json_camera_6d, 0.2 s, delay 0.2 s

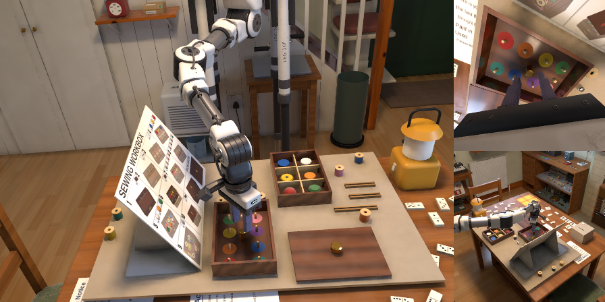R 38 182 964, 10 82 56, -61 -40 68, 35. Base. Camera 789, -9 -82 -56
{"arm": {"position": [0.038, 0.182, 0.964], "rotation": [-0.783, 0.413, -0.465, -0.614, -0.396, 0.683], "gripper": 0.035}, "base": [0.000, 0.000, 0.000]}

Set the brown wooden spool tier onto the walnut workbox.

{"arm": {"position": [0.037, 0.185, 0.963], "rotation": [-0.785, 0.407, -0.468, -0.613, -0.395, 0.685], "gripper": 0.035}, "base": [0.000, 0.000, 0.000]}
